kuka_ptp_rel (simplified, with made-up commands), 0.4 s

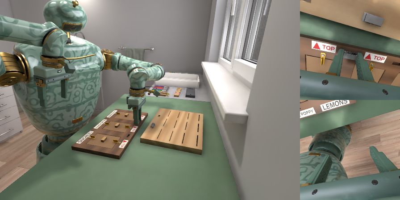R joints 149 45 -103 140 160 -100 100, 322 -168 169, -15 -5 -99, 33 -95 0, 84. L joints 97 30 -80 112 123 -120 142, 492 96 31, 1 0 -100, 34 -94 0, 28. Torso joints 145. Base. Camera 926 -443 377, -53 78 -34, 82 57 2

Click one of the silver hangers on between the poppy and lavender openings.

R: PTP_REL {A1 -0.02, A2 -0.03, A3 -0.04, A4 -0.19, A5 0.05, A6 -0.12, A7 -0.10}
L: PTP_REL {A1 -1.42, A2 -0.04, A3 -0.17, A4 -0.24, A5 -1.85, A6 0.67, A7 -0.72}
L: GRIP(0.3)
